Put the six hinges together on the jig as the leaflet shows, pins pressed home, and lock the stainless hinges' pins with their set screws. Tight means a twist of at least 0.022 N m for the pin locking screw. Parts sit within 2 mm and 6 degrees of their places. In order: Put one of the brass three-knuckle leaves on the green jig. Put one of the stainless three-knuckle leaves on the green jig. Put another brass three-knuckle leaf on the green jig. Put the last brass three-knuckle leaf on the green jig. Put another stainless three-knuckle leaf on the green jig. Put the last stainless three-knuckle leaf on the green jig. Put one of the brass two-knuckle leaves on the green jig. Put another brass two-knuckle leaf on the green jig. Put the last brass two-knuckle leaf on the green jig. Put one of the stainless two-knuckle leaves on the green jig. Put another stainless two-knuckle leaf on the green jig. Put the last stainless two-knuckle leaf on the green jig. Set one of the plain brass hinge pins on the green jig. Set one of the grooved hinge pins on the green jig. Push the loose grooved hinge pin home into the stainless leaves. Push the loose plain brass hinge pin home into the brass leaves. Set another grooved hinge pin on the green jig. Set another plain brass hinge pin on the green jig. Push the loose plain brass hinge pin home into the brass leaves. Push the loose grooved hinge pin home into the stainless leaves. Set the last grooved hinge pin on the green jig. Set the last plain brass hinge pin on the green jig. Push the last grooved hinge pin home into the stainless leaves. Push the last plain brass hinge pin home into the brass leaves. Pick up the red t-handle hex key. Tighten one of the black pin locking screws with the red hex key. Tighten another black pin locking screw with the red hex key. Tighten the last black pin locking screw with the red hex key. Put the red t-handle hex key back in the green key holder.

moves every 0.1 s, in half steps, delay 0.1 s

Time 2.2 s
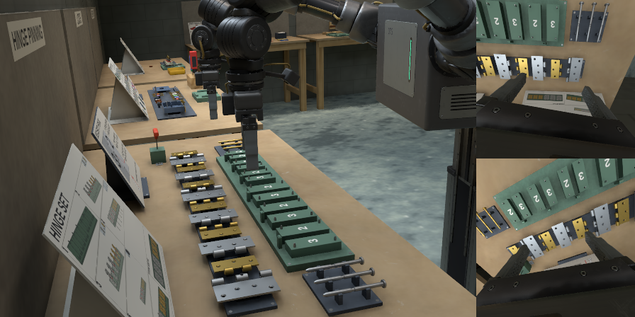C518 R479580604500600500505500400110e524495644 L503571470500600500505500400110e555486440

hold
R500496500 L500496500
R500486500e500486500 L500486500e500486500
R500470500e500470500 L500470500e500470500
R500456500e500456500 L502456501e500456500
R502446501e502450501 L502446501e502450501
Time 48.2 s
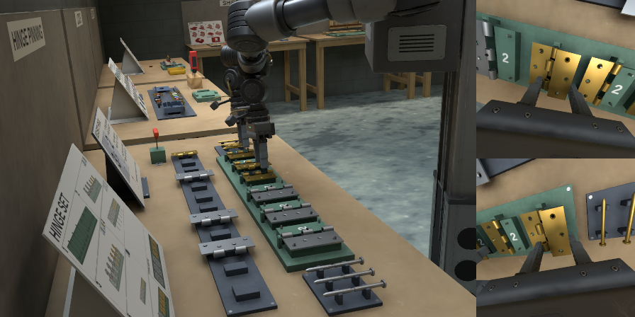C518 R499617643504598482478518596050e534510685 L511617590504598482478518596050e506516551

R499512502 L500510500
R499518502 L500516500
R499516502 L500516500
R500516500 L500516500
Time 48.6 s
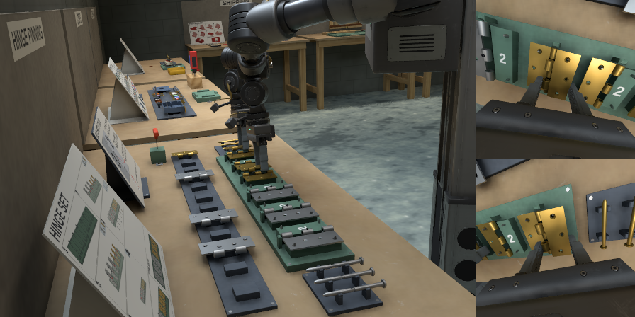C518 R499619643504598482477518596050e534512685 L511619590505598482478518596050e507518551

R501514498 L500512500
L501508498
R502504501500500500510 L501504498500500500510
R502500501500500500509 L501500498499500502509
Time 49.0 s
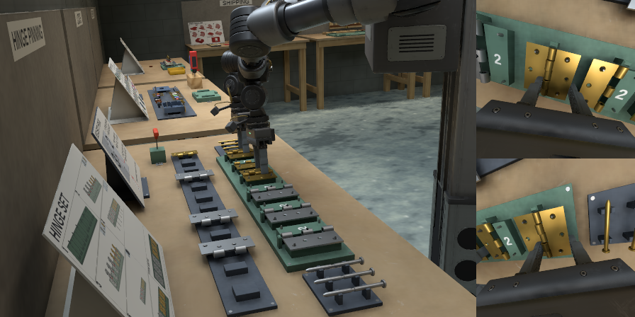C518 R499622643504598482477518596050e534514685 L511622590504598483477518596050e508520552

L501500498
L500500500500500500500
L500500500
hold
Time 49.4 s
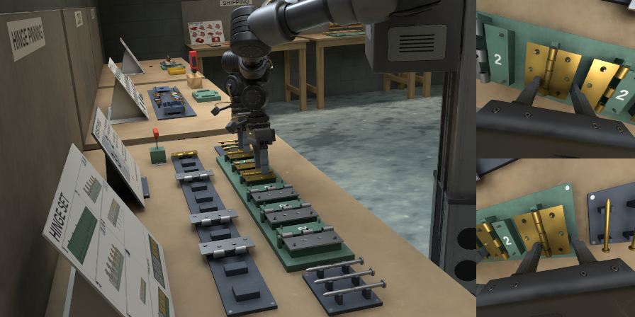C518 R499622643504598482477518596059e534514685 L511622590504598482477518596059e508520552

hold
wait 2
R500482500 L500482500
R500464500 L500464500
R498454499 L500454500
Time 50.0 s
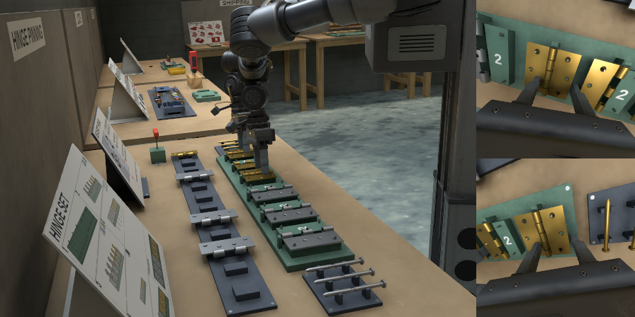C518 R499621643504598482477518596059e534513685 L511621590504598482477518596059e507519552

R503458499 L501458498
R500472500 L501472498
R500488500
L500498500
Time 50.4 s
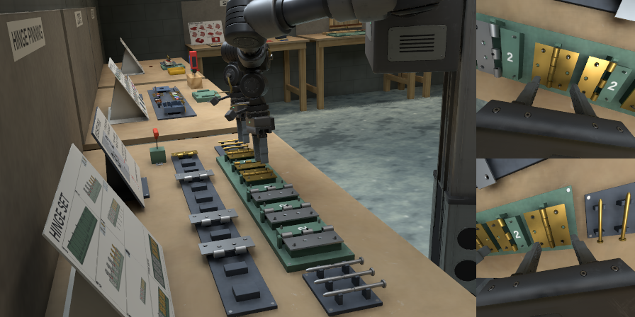C518 R499613643503598482477518596059e535508687 L511613590504598483477518596059e505514550

hold
hold
B500500504
B500500516
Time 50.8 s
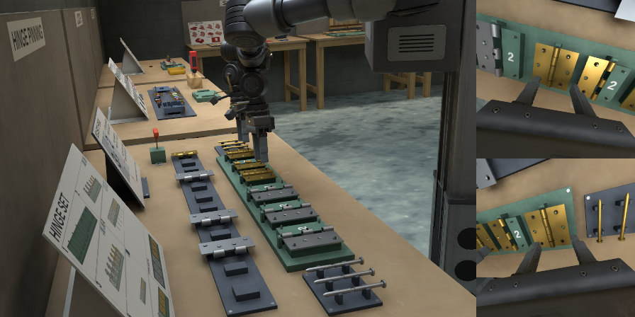C518 R499613643504598482477518596059e535508687 L511613590504598482477518596059e505514550

B500500533
R498500495 L498500495 B500500549
B500500560
R497498492 B500500566
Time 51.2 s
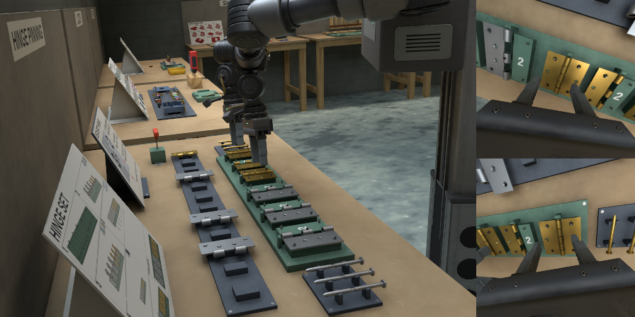C518 R492613633505598482469519593059e524508680 L509613581506598483469518593059e507514541

B500500567
B500500561
R503500503 B500500552
L501500503 B500500540
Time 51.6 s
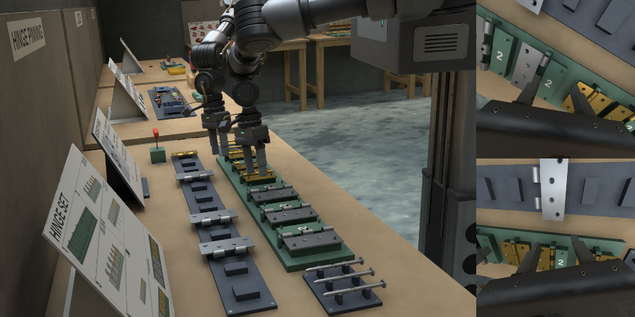C518 R480613606509598484451518585059e502508660 L507613559509598485451518586059e512513520

B500500522
R500500504
L500500504
R502500505
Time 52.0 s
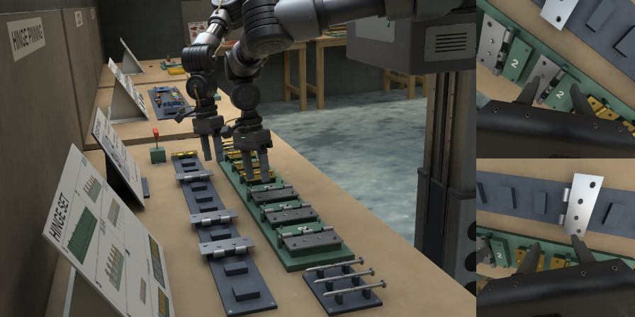C518 R477613596510598485445518581059e495508650 L507613551510598485445518581059e516514512

hold
hold
hold
R494500515502502501500 L494500493500502500500
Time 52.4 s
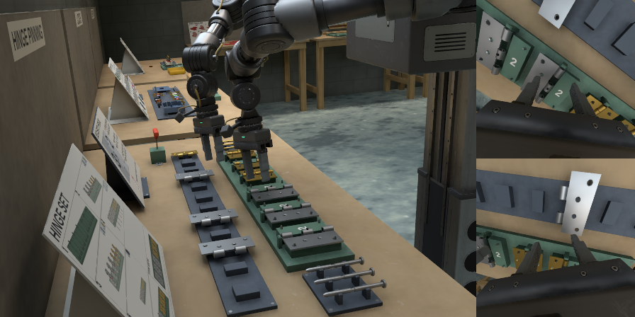C518 R477613597510598484445518581059e495508651 L507613552510598485445518581059e516514513

R486500537502506501500 L489500486502506501500
R474502569502512501500 L476500474504510502500
R465502589504516500500 L467502461504516502500
R459502602506518501500 L458504451505520502500
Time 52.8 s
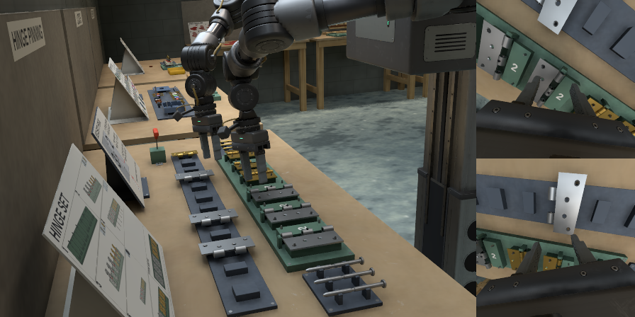C518 R474613604509598485448517584059e497508655 L505613549509599486448517584059e515513510

R459502604505518502503 L455504443505522502516
R460502605505518502500 L453504442505522502500
R460502607505520502500 L451502441505522502500
R458502606505520502500 L451502441505522502500
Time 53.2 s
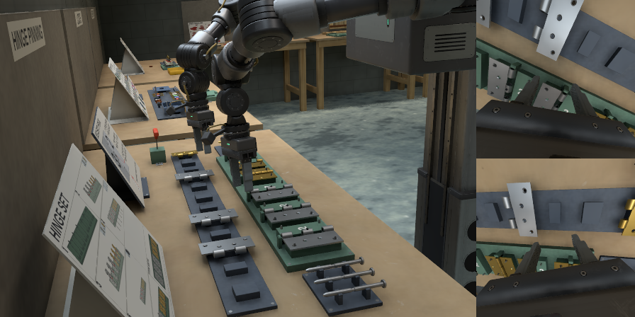C518 R466613624506599488459514590062e501507664 L496614539506599488460513591069e514511501

R458504606505518502500e512496518 L452502444505522502500
R459502604505518502500e507504514 L461506454505518502500
R459502598505518502500e509516510 L470508465504514502500
R468508582504514502500 L482512477501508503500
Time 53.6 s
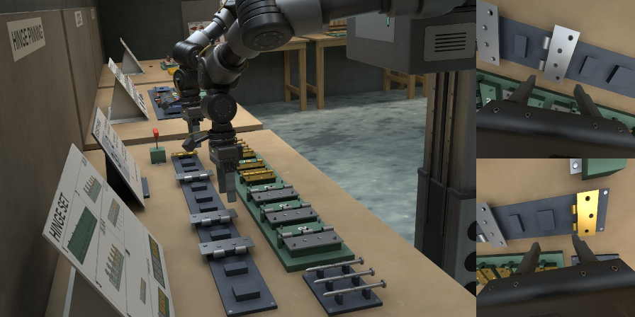C518 R458614645504599490471510595062e503507669 L487614528503600491474509596075e513509493

R479514558504510502500 L490514489
R489520530 L497518497500502500500
R495522511 L501516498
R500516500 L501510498
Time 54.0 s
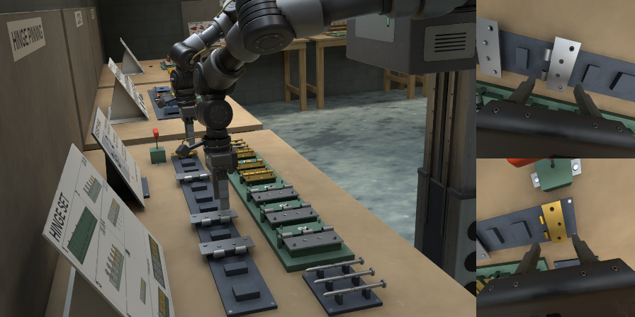C518 R453616658502600492478508597062e503511668 L484617525502600492478509597075e513511492

L500504500
hold
hold
hold
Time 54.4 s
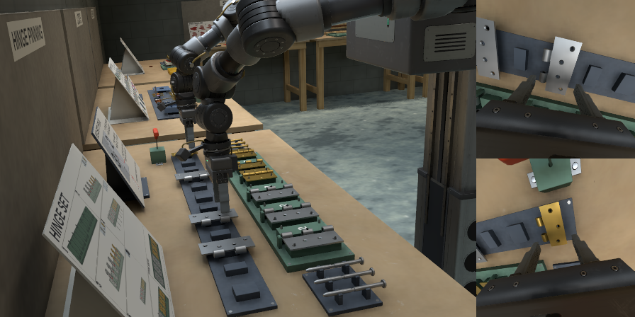C518 R453619658502600492478508597062e503513667 L485619525502600492478509597075e514512493

hold
hold
hold
R497508497 L502506496
R495516491 L501516494500498500500
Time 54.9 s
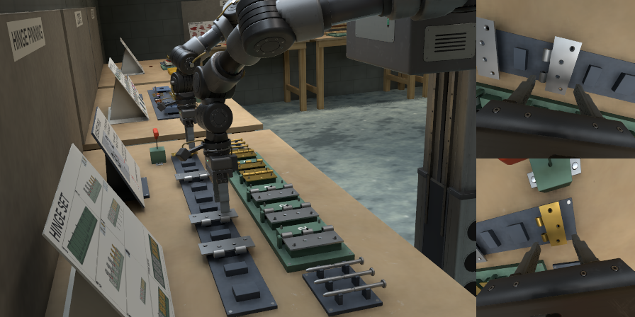C518 R453619658502600492478508597062e503513667 L485619525502600492478509597075e514512493

R496526489497498501500 L501526492
R495528491 L501528494502498501500
R496528494 L502526496
R499522497 L501520498
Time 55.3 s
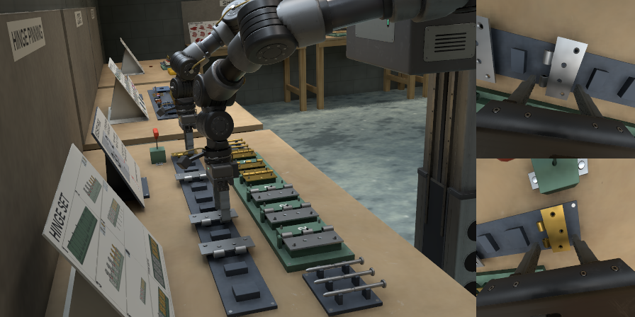C518 R452624656502600491477509597062e502517665 L485623524502600492477508597075e514515492

R500512500 L502512501
hold
hold
R500500500502500501460 L500500500500500500460
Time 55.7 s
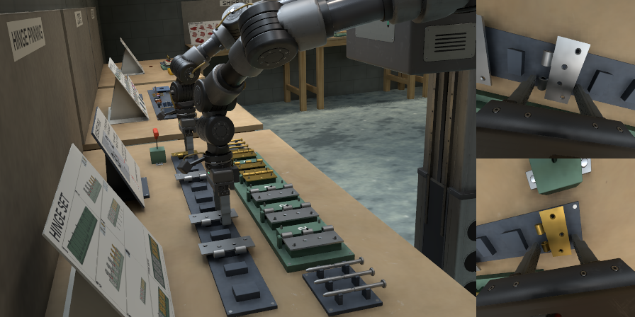C518 R452626656502600491477509597062e502519663 L485626524502600492477508597075e515518493

R500500500502500501460 L500500500500500500460
R500500500500500500460 L500500500500500500460
R501498498500500500490 L501500498500500500460
R500498500500500500490 L501500498500500500490
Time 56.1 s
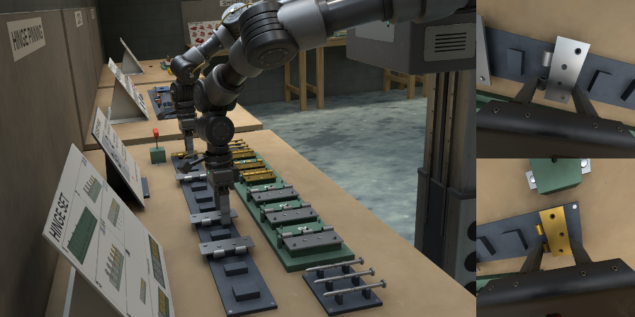C518 R452626656501600492477508597050e502519663 L485626524502600492477508597065e515518493

R500498500500500500490 L501500498500500500490
L500500500500500500490
R501500498
hold
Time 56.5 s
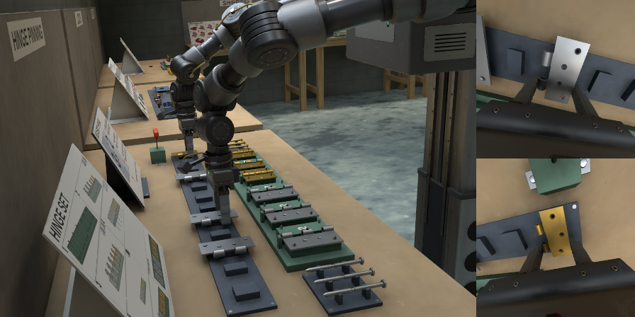C518 R452626656502600492477508597050e502519663 L485626524502600492477508597064e515518493

hold
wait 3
R500482500 L501490498
R503462499 L501476498
R516436489 L503452499
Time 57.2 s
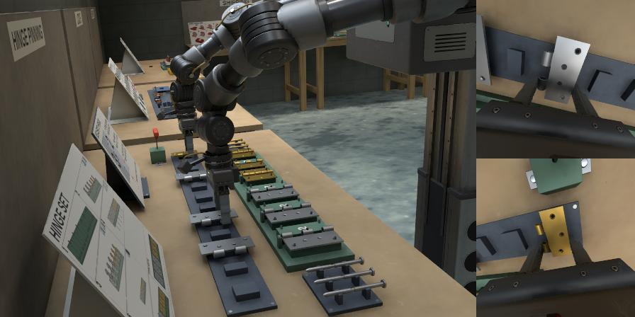C518 R452625656502600492477508597050e502519663 L485625524502600492477508597064e515517493

R535426476498500499500 L512438503
R559444456496500498500 L536440503497500501500e493446482
R580476441495500498500 L563458506496500500500e496460483
R591494433495500498500 L580480507495500498500
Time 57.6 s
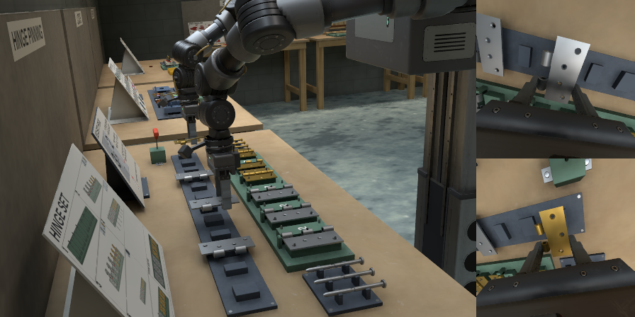C518 R458613652502600491477509597050e506508673 L487615524502600492477508597064e513509489

R592498431495500498500 L584494508495500498500
R591500433495500498500 L585500507495500498500
R592500431495500498500 L586498507495500498500
R592498431494500499500 L586498507495500498500
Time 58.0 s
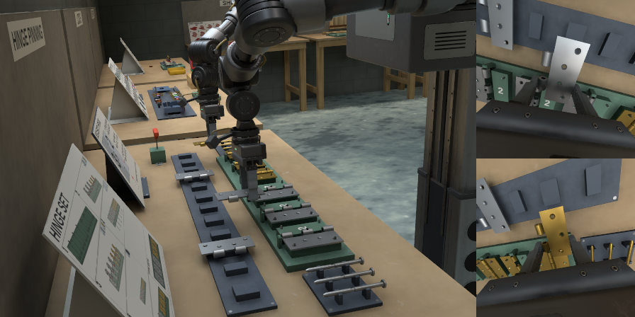C518 R476613638503599488477512597050e511508680 L504613526502599488477512596064e513507487

R593498432494500499500 L586498507494500499500
R593500432495500498500 L580500507e499508517
R588500434495500498500e495512491 L571502507496500498500e498510523
R572504446 L549508504
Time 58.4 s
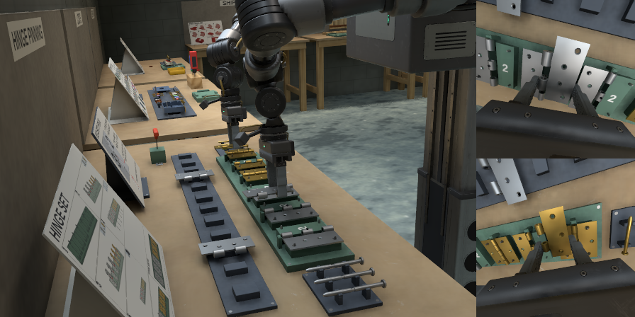C518 R494613625503599485478516596050e513510682 L520613527503599485477516596064e513509489

R550510461496498498500 L528514501
R529520480 L512518499498500499500
R510522491498500499500 L504518502
hold
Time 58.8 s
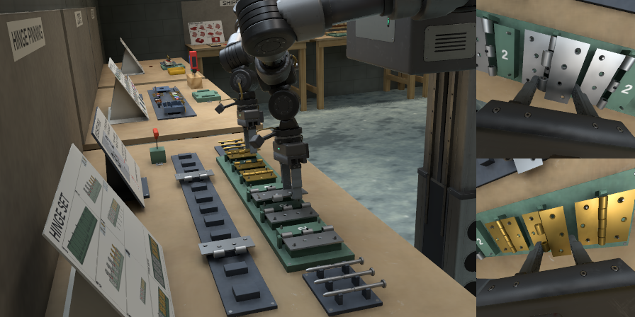C518 R505615616504598482477518596050e512513680 L527615527504599483477517596064e514512491

hold
R500500500
L503500499
hold
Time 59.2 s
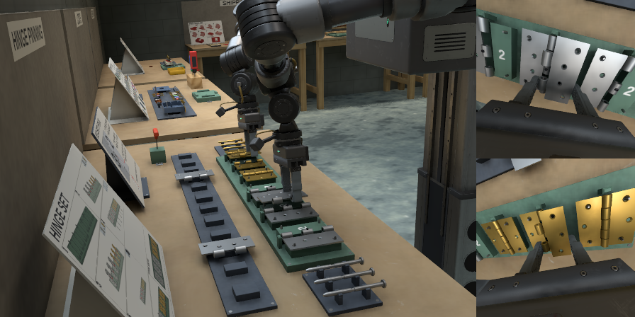C518 R505617617504598482477518596050e512515680 L527617528504598483477517596064e514513492

hold
L500498500
hold
hold
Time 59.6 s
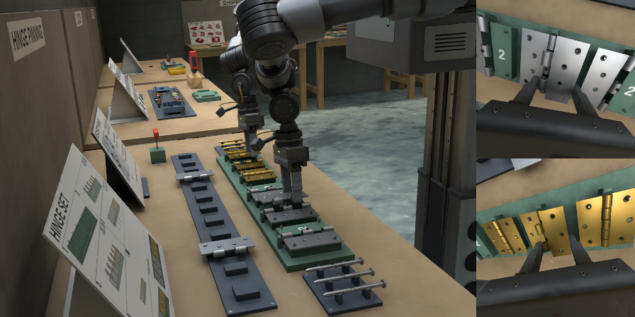C518 R505617616504598482477518596050e512515680 L527617528504598483477517596064e514514492

R500504500 L500504500
R500512500500502500500 L500512500
R500516500 L502516501
R500516500 L500516500
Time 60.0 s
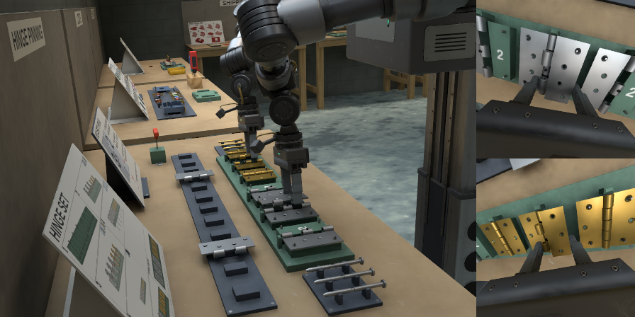C518 R505618616504598482478518596050e512515679 L528619528504598483477517596064e514514492

R500516500 L500514500
R500514500 L500512500
R500508500
R500502500500500500510 L500504500499500502510
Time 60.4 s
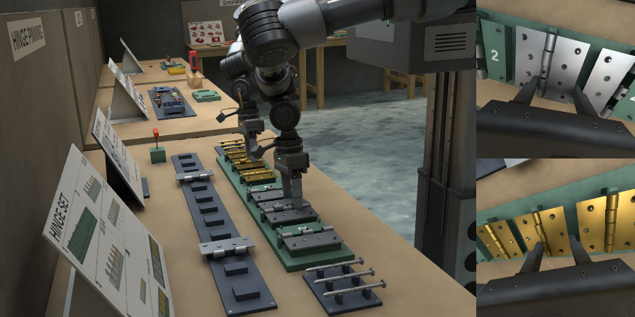C518 R505622616504598482478518596050e512518679 L527621528504598483477517596064e514517492

R500500500500500500509 L500500500499500502508
hold
L500500500500500500500
hold
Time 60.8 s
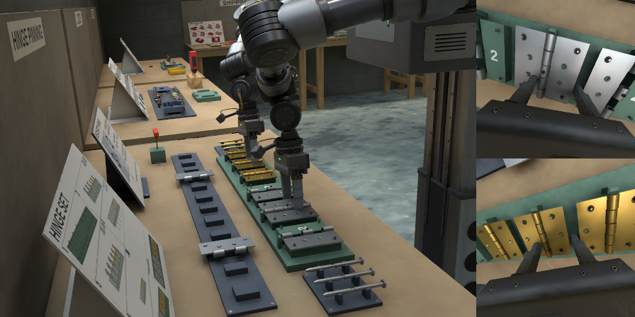C518 R505622616504598482478518596059e512518679 L527622528503598483477517596072e514517492

hold
hold
hold
R500486500 L500480500
R496470498 L494462493
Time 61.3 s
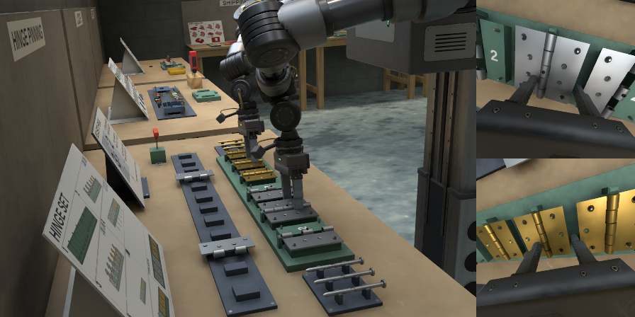C518 R505622616504598482478518596059e512518679 L528621528504598483477518596072e514517492

R473462488502500501500 L471458466502500501500
R447464477504500502500 L448472434504500500500
R422476464506500501500e455476443 L432486411506500501500
R408490455508498501516 L424496403506500501503e512470403
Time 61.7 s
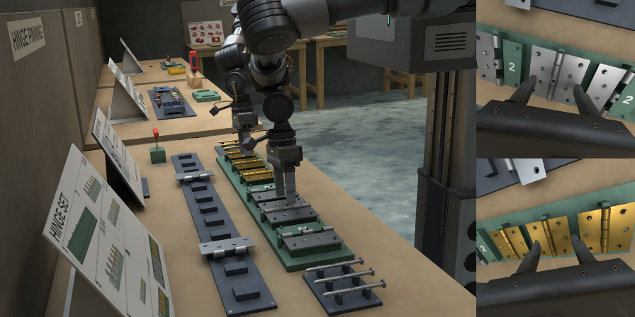C518 R498615614503599483478517596059e509514677 L521614520503599485477516596072e514511484

R404500455508498501500 L423500403506500501500e516476413
R406500461507500503500 L424500405505500502500e524492410
R409500462507500503500 L427500409505500502500e527502414
R415500465507500503500 L432500411505500502500e524504430
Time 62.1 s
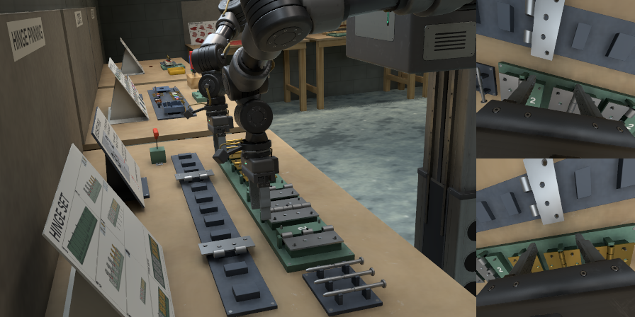C518 R479614605503599488478512597075e500511662 L505614501503599489477512597075e517507466

R432506470 L441504421
R452510479504500502500 L452508440504500502500
R478522490 L473520466
R492522499 L490522489
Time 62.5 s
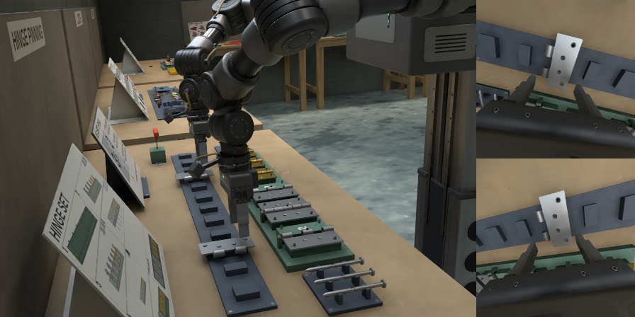C518 R467616600502600492477509597075e495512649 L494616486502600492477509597075e521507455

R501514503 L499516502
hold
hold
hold
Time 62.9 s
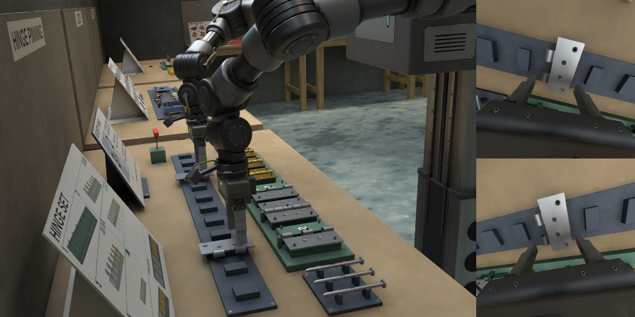C518 R467618600502600492477508597075e495514647 L494618486502600492477509597075e521510455

hold
hold
hold
R500516500 L500514500e506518496
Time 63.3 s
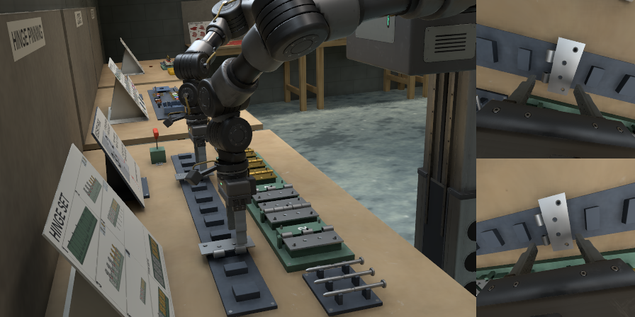C518 R467618600502600492477508597075e495514647 L494619486502600492477509597075e521510455

R502530496 L501530498e508536497
R502538496 L502538496e505540502
R500532496 L499534497
R500520500 L500520500
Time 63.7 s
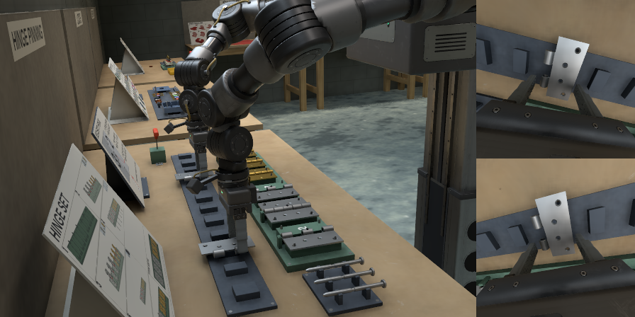C518 R467624599502600492477508597075e495518645 L494624485502600492477509597075e522515455

hold
hold
hold
R501500498500500500460 L500500500500500500460
